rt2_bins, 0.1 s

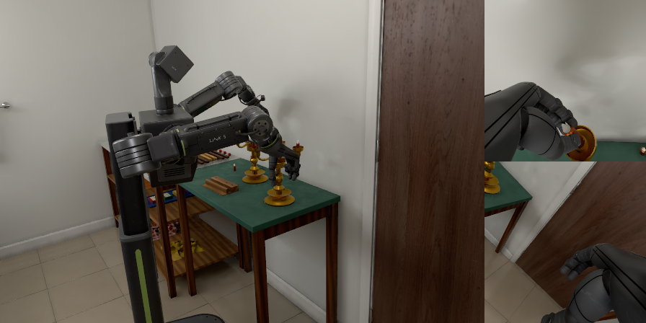R 304 -454 332, 0 0 -100, 94 34 0, 55, tips 13 5 105, 20 73 106, 5 73 105, -8 34 55, -17 33 50. L 614 478 286, 17 -25 -95, -71 -70 6, 7, tips 14 -27 104, 20 -46 106, 5 -47 105, -8 -36 47, -19 -35 43. Base. Camera -82 -1378 695, 27 92 -29, 95 -30 -6

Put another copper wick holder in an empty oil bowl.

0 128 128 128 128 128 128 81 128 128 128 128 128 128 128 128 128 128 128 128 128 128 128 128 128 128 128 128 128 255 128 128 128 128 128 128 128 128 128 128 128 128 128 128 128 128 128 128
